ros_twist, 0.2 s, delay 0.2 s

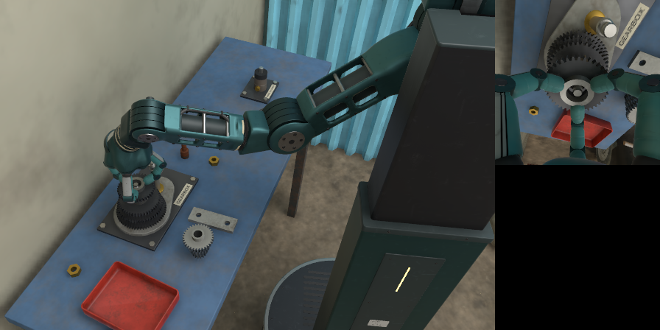R -47 584 104, 0 0 -100, -40 -92 0, 34, tips 0 -26 136, 22 13 136, -21 12 136. Base. Camera -676 301 897, 68 4 -74, 9 -100 3

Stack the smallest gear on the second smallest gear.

twist: {linear: {x: 0.000, y: -0.003, z: -0.055}, angular: {x: 0.00, y: 0.00, z: 0.00}}
gripper: {position: 0.020}
thumb: {thumb_x: 0.000, thumb_y: 0.000, thumb_z: 0.000}
index: {index_x: 0.005, index_y: 0.000, index_z: 0.000}
middle: {middle_x: 0.000, middle_y: 0.000, middle_z: 0.000}
cmd_vel: {linear: {x: 0.000, y: 0.000}, angular: {z: 0.00}}
